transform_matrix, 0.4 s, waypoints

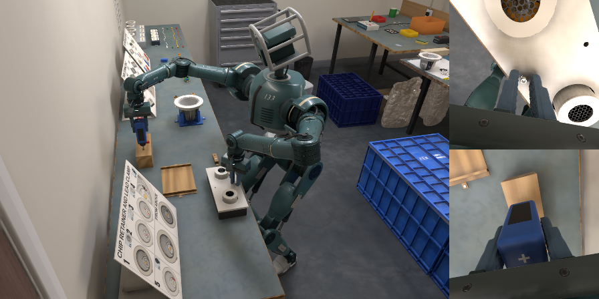R 580 -260 182, 0 0 -100, 93 -35 0, 44. L 347 156 69, -1 0 -100, 44 -90 0, 16. Base. Camera 950 1037 971, -44 -70 -57, -85 53 0
right matrix: 0.355 0.935 0.002 0.580 0.935 -0.355 -0.001 -0.260 0.000 0.003 -1.000 0.182; gripper: 0.044
left matrix: 0.898 0.440 -0.007 0.347 0.440 -0.898 -0.001 0.156 -0.006 -0.002 -1.000 0.069; gripper: 0.016
base: 0.000 0.000 0.000

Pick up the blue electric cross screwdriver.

right matrix: 0.356 0.935 0.005 0.580 0.935 -0.356 -0.004 -0.260 -0.002 0.006 -1.000 0.183; gripper: 0.032
left matrix: 0.898 0.439 -0.007 0.347 0.439 -0.898 -0.001 0.156 -0.006 -0.002 -1.000 0.069
